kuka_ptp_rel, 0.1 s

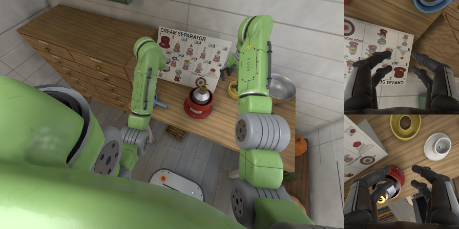R joints -18 25 73 15 125 133 -97, 626 -49 228, 16 -5 -98, -44 -90 -2, 42, tips 18 -29 146, 18 29 147, -18 28 146, -18 -28 146. L joints 10 -16 65 85 33 -117 -44, 577 308 225, 59 21 -78, -33 94 0, 43, tips 18 29 146, 18 -29 146, -18 -29 147, -18 29 146. Torso joints 657. Base. Camera 94 27 725, 44 19 -88, 40 -92 0

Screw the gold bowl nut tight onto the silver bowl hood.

R: PTP_REL {A1 -1.11, A2 0.56, A3 -0.34, A4 -0.37, A5 -0.29, A6 1.07, A7 -7.39}
R: GRIP(42.1)
L: PTP_REL {A1 1.53, A2 0.84, A3 -0.02, A4 -0.63, A5 0.63, A6 -0.30, A7 -0.03}
L: GRIP(42.4)
SET_torso({t1 -2.7})
